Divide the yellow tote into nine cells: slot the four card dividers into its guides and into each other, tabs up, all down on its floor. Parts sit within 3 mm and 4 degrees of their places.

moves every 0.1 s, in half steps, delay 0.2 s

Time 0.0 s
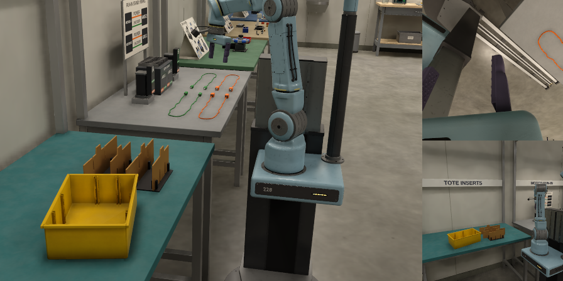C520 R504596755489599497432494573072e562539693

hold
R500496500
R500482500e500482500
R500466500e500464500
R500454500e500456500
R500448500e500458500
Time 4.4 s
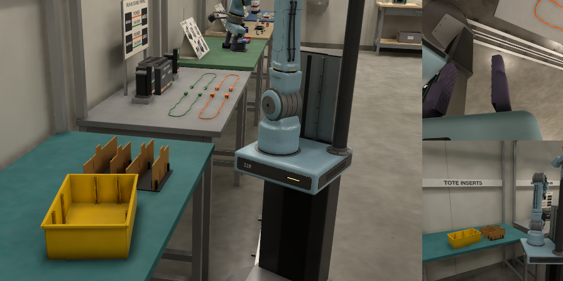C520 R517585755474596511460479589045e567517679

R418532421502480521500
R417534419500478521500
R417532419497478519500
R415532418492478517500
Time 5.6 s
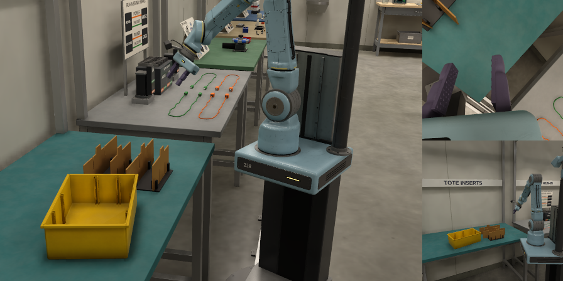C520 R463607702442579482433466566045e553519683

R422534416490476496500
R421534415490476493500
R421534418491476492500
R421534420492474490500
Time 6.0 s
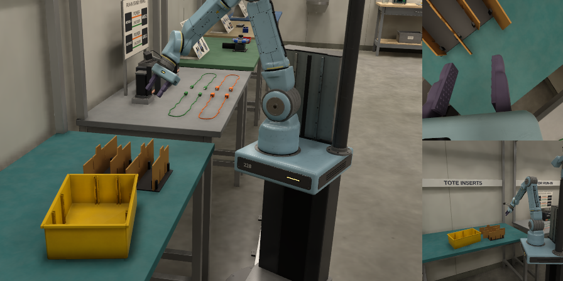C520 R446614683448578467422472556045e535523689

R422536419491474489500
R422538419491476486500
R425534419494476486500
R428532424495476485500
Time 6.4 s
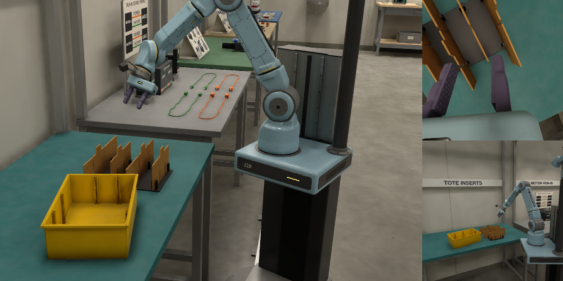C520 R428622665461579453411482542045e514533689

R436532431495478485500e417574479
R446526443497482489500
R457520455497486492500
R470512468497490494500
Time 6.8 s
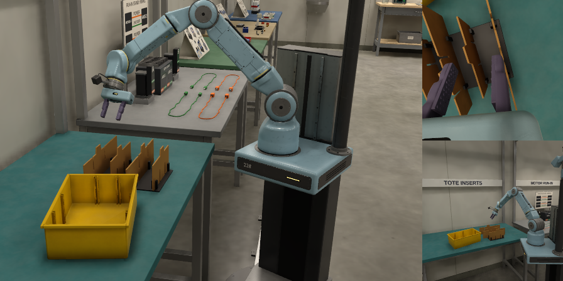C520 R413630648480581444404494526045e494548684

R481510480498494496500
R492504490
hold
R500500500
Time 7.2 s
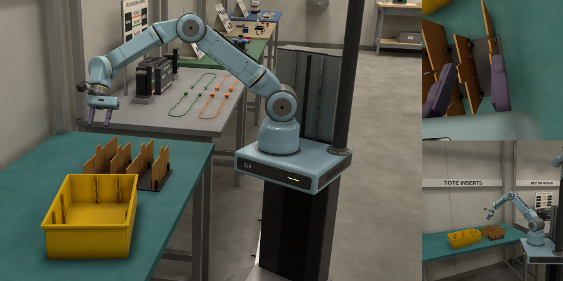C520 R406633641489580442402500518045e485558680

hold
R500502500500500500473
R501518501
R504536501
R509556502500500503500
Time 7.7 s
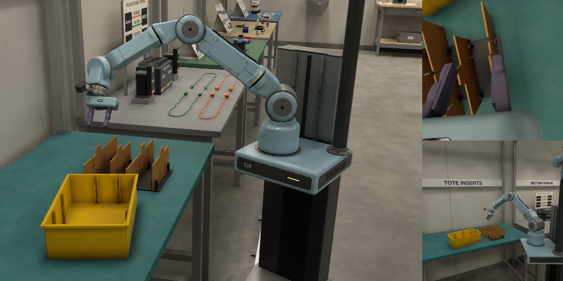C520 R406633640489580442402500518043e485558680

R510566504
R509570502
R506564500
R506552500
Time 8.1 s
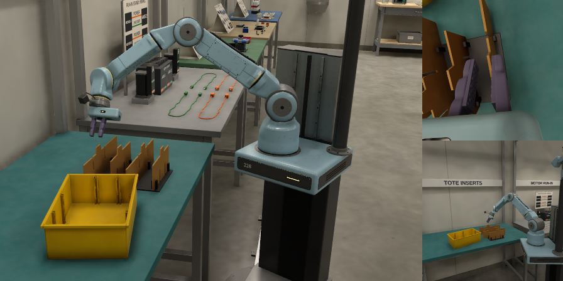C520 R407644641488580442402499518018e483561681

R504542501
R503528500
R504518498
R503508500
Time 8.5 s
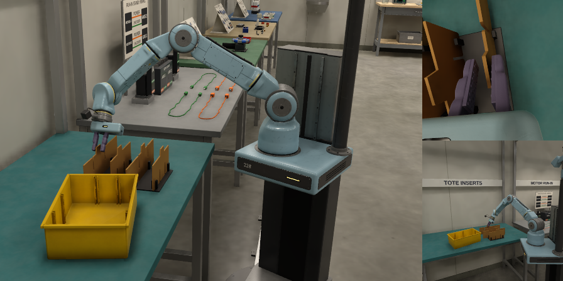C520 R408656641488580442402499518018e479567682

hold
hold
R500500500500500500482
hold
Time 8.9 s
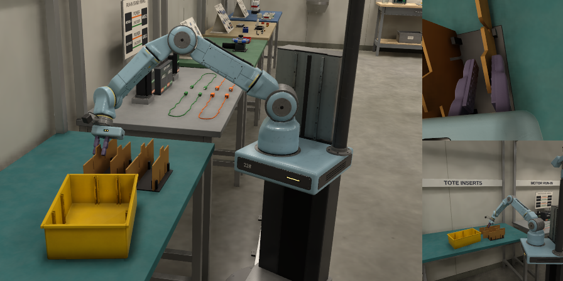C520 R409659641488580442402499518018e479568682

hold
hold
hold
hold
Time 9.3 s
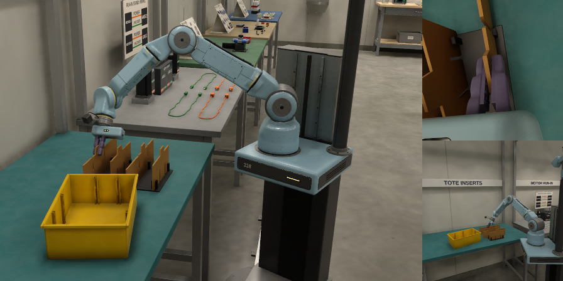C520 R409659641489580442402499518004e479568682

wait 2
R500478500
R500450500
R500418500e528456499
R499396499
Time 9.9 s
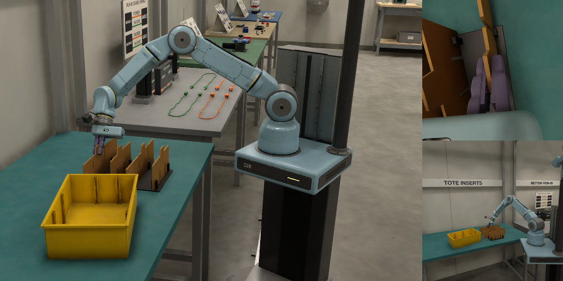C520 R409657641489580441402499518003e479567682

R501384490
R504390469500498500500
R509428430500494500500
R513464396500490500500
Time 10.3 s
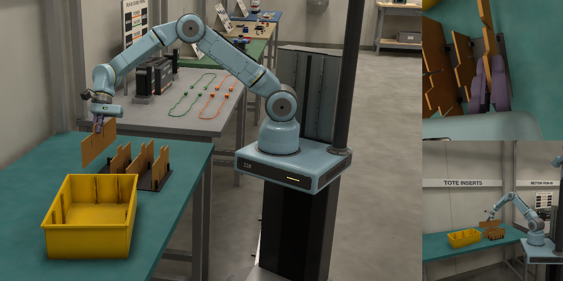C520 R409636640488580442402499518003e486556680

R515488379501490499500
R515494379500492500500
R515498376499492499500
R516500377499490499500
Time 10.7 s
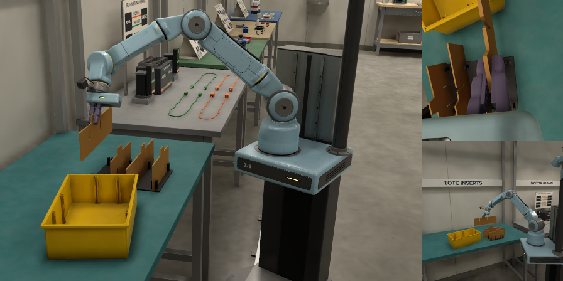C520 R412625620492581441401499512003e489553669

R516502377500490500500
R515502379500492500500
R515504379500492500500
R515508379500490500500
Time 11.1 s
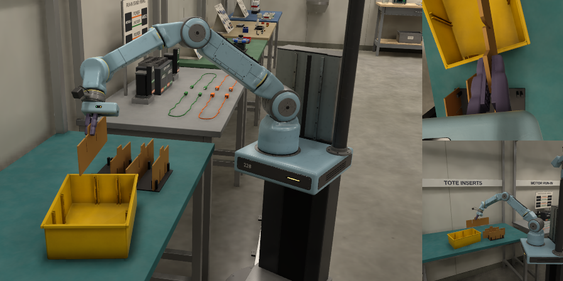C520 R415625593497580441400500505003e488558654

R515508385500492500500
R513508393499492501500
R512510409499494501500
R509510427500496500500
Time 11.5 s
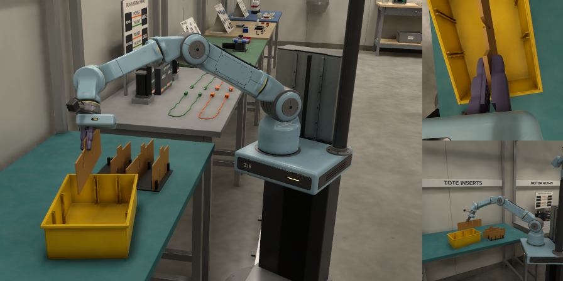C520 R419627566501581441400500498003e487569637

R506506449499496499500
R504504466
R501502484
hold
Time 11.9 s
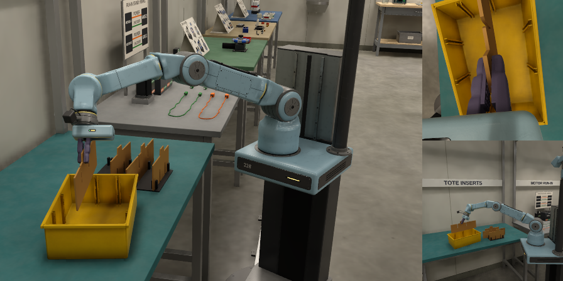C520 R421629549504580441400500494003e486582626

hold
hold
R500514500500500503500
R500530500
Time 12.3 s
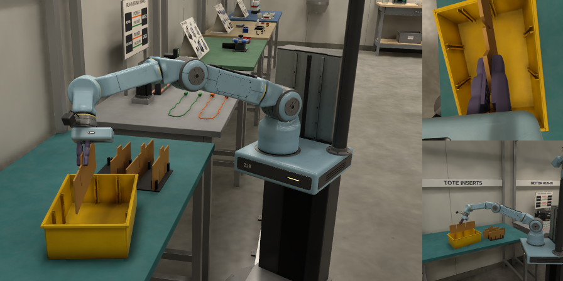C520 R421629547504580440400500494003e486584624

R500534500501500501500
R500532500
R501532499
R500532500
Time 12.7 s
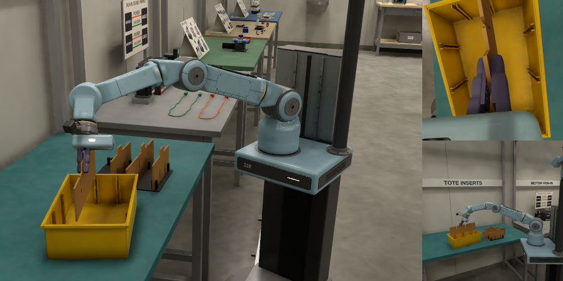C520 R421635547503581441400499494003e486584624

R499544501
R499558501
R500564500e486526506
R500560500e488526505
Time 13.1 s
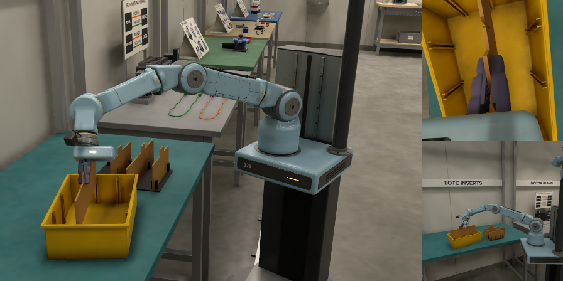C520 R421644547503581441400499494003e485587624

R500550500
R500538500
R499528501
R499520501
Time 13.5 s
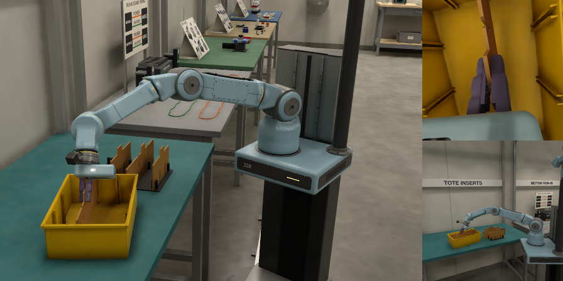C520 R421656547503581441400499494003e483592624

R500510500
hold
hold
R500500500500500500500
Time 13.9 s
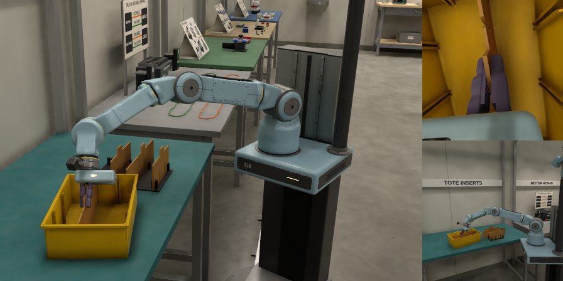C520 R421659547503580440400499494003e482595625

hold
hold
hold
R500500500500500500510
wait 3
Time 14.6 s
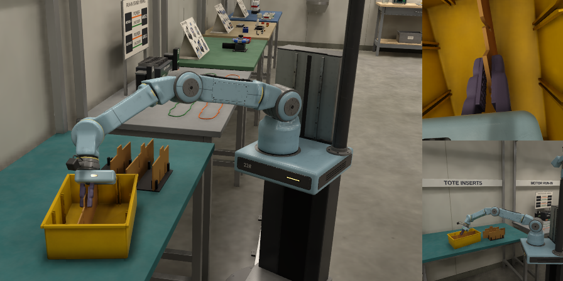C520 R421659547503580440400499494013e482594625

R499492499500500500529
R497474500
R499450504500496503500
R502424513499488504500
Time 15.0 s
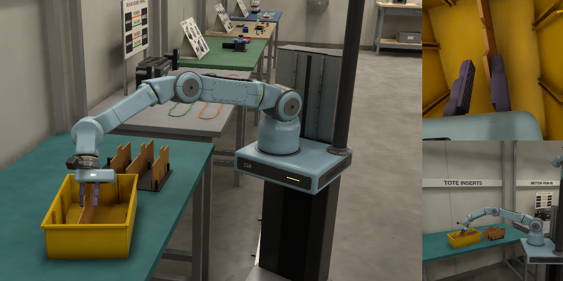C520 R421658547503580440400499494028e482594625

R509422529496478507500
R520450550491462513500
R526478567491450519500
R526494572494446522500
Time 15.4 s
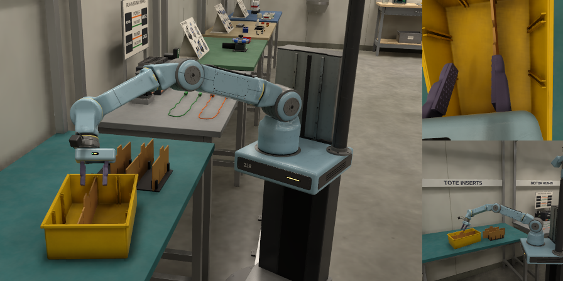C520 R422643552507579439402494481045e483586628

R528496574495444523500
R528496576500442524500
R528498576504442522500
R528500574508444521500
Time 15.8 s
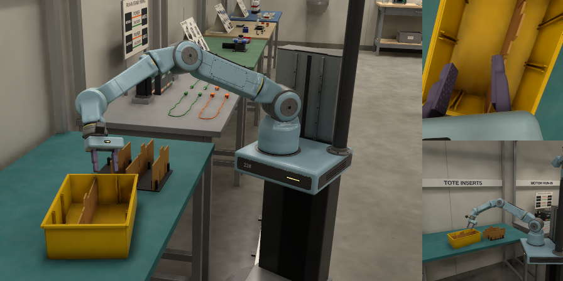C520 R428641568518579441420477445045e481575642

R525500574512444522500
R525502574514442521500
R526504572516442518500
R523504572519444515500e511478515
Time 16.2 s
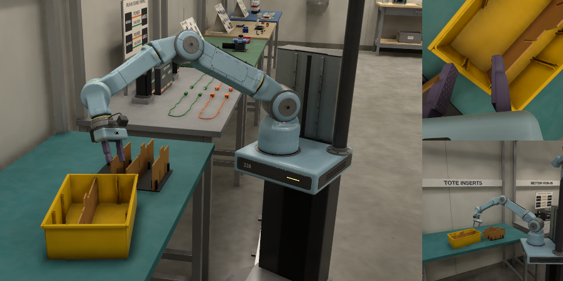C520 R434641584526586456455471416045e482568650

R522504571522444514500e511478512
R521504570520444513500e514478505
R521504570522442509500e516478501
R521504570524442506500e515480498
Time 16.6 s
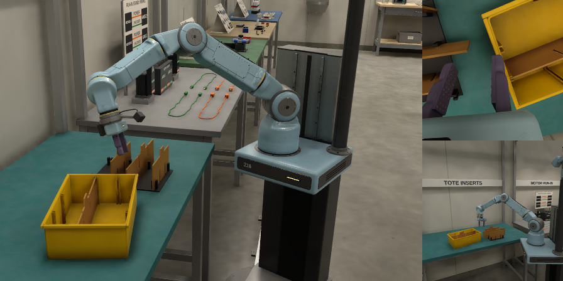C520 R439641600529594481497481402045e485563654

R521506570524442503500
R521506570524442500500
R521504570523442499500
R521504570522444496500
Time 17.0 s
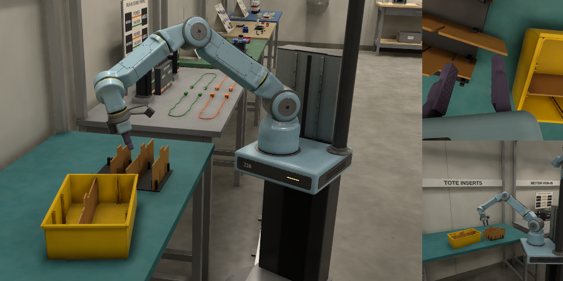C520 R443642615527596509540497408045e488558654

R519506571524442492500
R519506571524442489500
R518506570519444488500
R519506568516446485500
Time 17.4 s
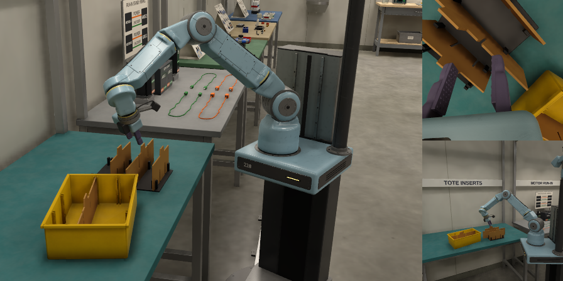C520 R447643631521591536575508434045e492554654

R517506561513452485500
R515506552509460487500e508488518
R512506540507470490500
R509504529505478491500
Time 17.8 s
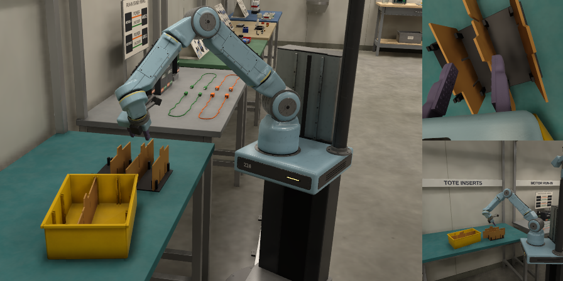C520 R451644645513584552595505468045e495550655

R505502515503486494500
R502502507
hold
hold
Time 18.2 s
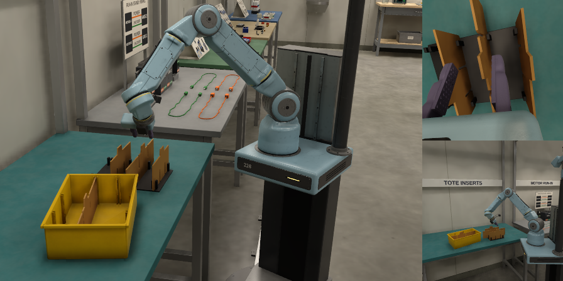C520 R453645650510582556598500482045e496548658

R489510501500500500473
R476522503
R479538502
R489546501
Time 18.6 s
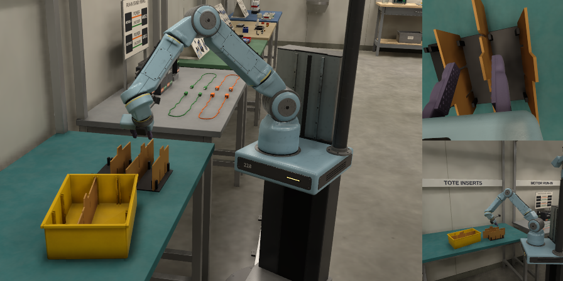C520 R451647651510582556598500482037e495549658

R493544502
R494536500
R494526500
R497516500
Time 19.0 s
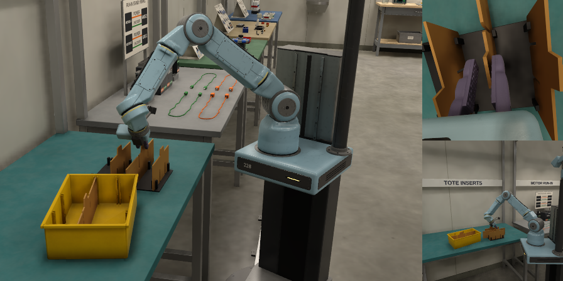C520 R448656651510582556598500482018e490555657

R499508501
hold
hold
R500500500500500500482
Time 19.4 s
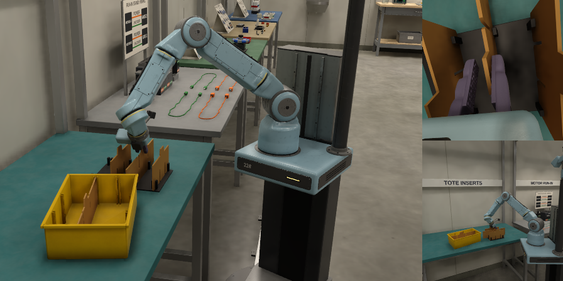C520 R448659651510582556598500482018e488558656

hold
hold
hold
hold
hold
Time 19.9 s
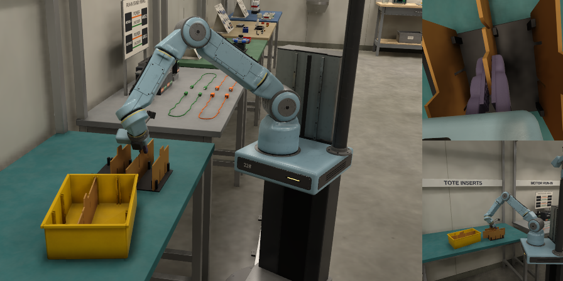C520 R448659651510582556598500482004e488558656

hold
hold
R500478500
R500452500
R500424500
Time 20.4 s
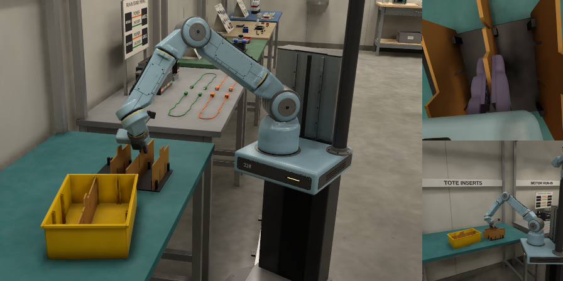C520 R448659651510582556598500482003e488558656

R499402499e540450515
R500388497500496500500e548446516
R501390496499490501500
R503412484499472507500
